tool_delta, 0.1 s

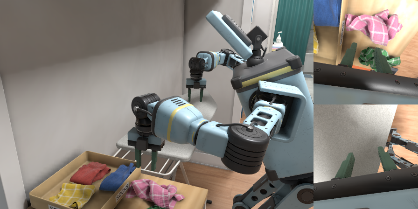R 220 454 1404, 0 100 0, 100 0 -4, 55. L -38 463 730, -2 100 0, 95 2 -31, 41. Base. Camera 1466, 0 33 95, 100 1 0

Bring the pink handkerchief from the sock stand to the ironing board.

R500500500 L520543509499501496500 B500500500
